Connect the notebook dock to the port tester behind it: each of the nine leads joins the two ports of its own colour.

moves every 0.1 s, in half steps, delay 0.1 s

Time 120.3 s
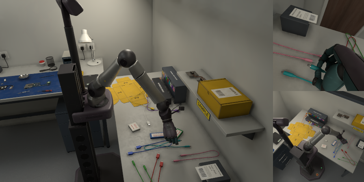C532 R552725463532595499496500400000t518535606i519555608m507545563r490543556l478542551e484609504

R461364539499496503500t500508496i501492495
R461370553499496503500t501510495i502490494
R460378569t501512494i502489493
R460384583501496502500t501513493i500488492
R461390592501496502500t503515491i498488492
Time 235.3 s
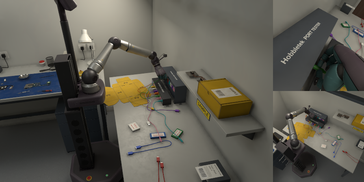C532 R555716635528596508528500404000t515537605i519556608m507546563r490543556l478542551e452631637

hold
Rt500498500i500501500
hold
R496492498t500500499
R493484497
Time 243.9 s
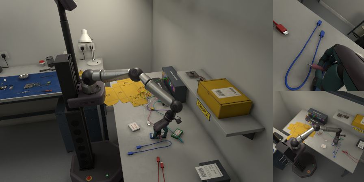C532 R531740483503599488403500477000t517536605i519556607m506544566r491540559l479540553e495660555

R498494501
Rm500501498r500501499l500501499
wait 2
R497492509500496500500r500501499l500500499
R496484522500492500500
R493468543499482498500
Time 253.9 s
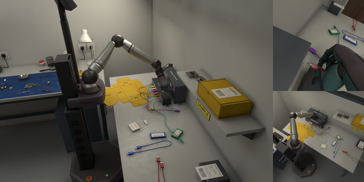C532 R558717587528596504516500401000t519536606i519555607m506545563r490543556l478542551e460623625

R502504496499498506500
hold
hold
hold
R501500497501496494500
R503500498504494488500
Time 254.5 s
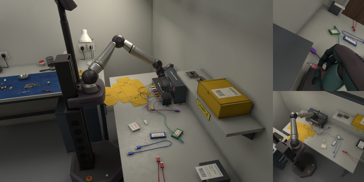C532 R558718587525597504517500401000t519536606i519555607m506545563r490543556l478542551e462624624

R508498497504492488500
R511498498502494489500
R512498499
R513498501
R511498502
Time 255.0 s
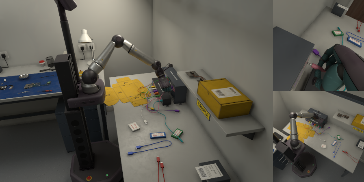C532 R560718587531595506520500402000t519536606i519555607m506545563r490543556l478542551e461624624

R510498500
hold
hold
hold
hold
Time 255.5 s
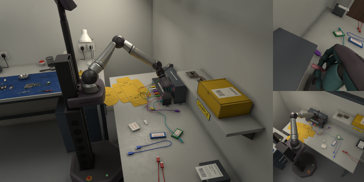C532 R562718587532595506521500402000t518536605i519555607m506545563r490543556l478542551e462625624

R504498499t503518490i504483489
R506498501t503519489i504482488
R508498502t503520488i504481487
R514498503
R517498503
R519496506
R522496507
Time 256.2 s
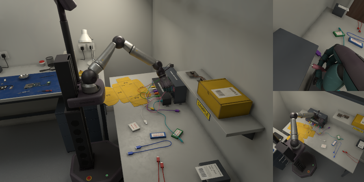C532 R562718587531595506520499402000t517537605i519555607m506545563r490543556l478542551e463626624

R525498507
R525498507
hold
hold
R515496504
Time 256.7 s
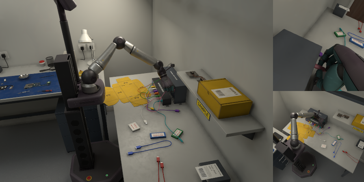C532 R564718588532595506520499402000t516538604i519555607m506545563r490543556l478542551e464627624

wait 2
R508496502
R504496499
R498494497
R494494495t503513493i503485490
Rt501504498i501495497
Rt499499500i500501500
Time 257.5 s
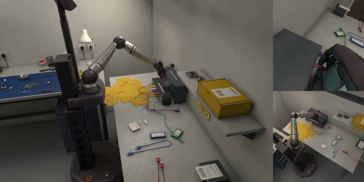C532 R564718588532595506520500402000t516538603i519555608m506545563r490543556l478542551e464626624

Rt500497502i500503500
Rt500497501i500502499
hold
R498498497t500500499
R496492498
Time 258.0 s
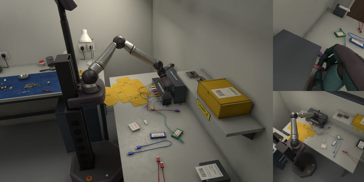C532 R564718588532595506521500402003t516534604i519558607m506545563r490543556l478542551e463626624

R493484497t500501498
R485470496
R473458492500502500500
R454454490502504499500e461454493
R439458489t500501501i499502500m500499504r500498502l500499501
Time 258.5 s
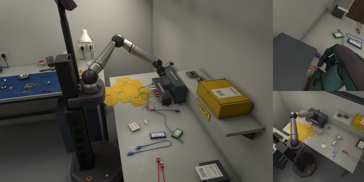C532 R562713587532595506520500402002t516535603i519558607m506545563r490543556l478542551e461623624

R440466490500504500500t501500502m500500506r500499504l501498505
R450476491500504500500t501499503m500500506r500497505l500499504
R468486493m500500503r500499506l500499503
Rt501499502m500500502l500500502
Rt501499501m500500502r500501503
